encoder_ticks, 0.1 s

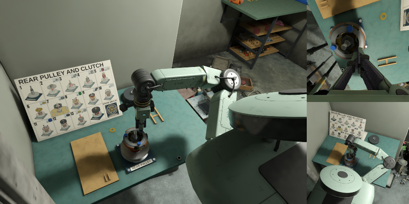R joints 47 112 -62 124 -56 98 11, 533 130 1007, 0 0 -100, 96 -28 0, 0. Torso joints 612. Base. Camera 51 379 1699, 60 -37 -71, -46 -88 7
2585,3323,1337,3460,1408,3166,2175,0,612,0,0,2048

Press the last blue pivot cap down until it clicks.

2585,3323,1337,3460,1407,3166,2175,0,612,0,0,2048
